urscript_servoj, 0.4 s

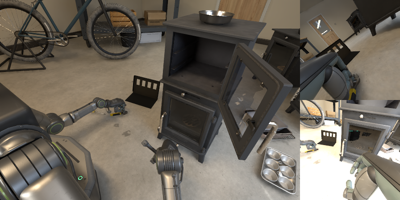R joints -3 59 135 58 -65 48, 459 -351 264, 0 43 -90, 100 0 0, 11, tips 21 35 128, 21 76 130, 8 52 89, -12 48 78, -26 46 71. L joints 26 5 67 21 -34 -17, 793 198 27, 36 -9 -93, -90 24 -37, 0, tips 25 -52 96, 21 -54 147, 7 -52 89, -12 -48 78, -27 -46 71. Torso joints 62. Camera 55 -580 921, 66 46 -59, 59 -81 3
servoj([-0.0579, 1.0371, 2.3602, 1.0053, -1.1406, 0.8391]) # right
rq_move(229) # right
set_thumb([0.021, 0.035, 0.128]) # right
set_index([0.021, 0.076, 0.130]) # right
set_middle([0.008, 0.052, 0.089]) # right
set_ring([-0.012, 0.048, 0.078]) # right
set_little([-0.026, 0.046, 0.071]) # right
servoj([0.4512, 0.0940, 1.1683, 0.3689, -0.5927, -0.3005]) # left
rq_move(255) # left
set_thumb([0.025, -0.052, 0.096]) # left
set_index([0.021, -0.054, 0.147]) # left
set_middle([0.007, -0.052, 0.089]) # left
set_ring([-0.012, -0.048, 0.078]) # left
set_little([-0.027, -0.046, 0.071]) # left
set_torso([0.062])

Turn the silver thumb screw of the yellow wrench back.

rq_move(230) # right
set_little([-0.026, 0.046, 0.070]) # right
servoj([0.4499, 0.0935, 1.1560, 0.3751, -0.5793, -0.3096]) # left
set_index([0.021, -0.056, 0.148]) # left
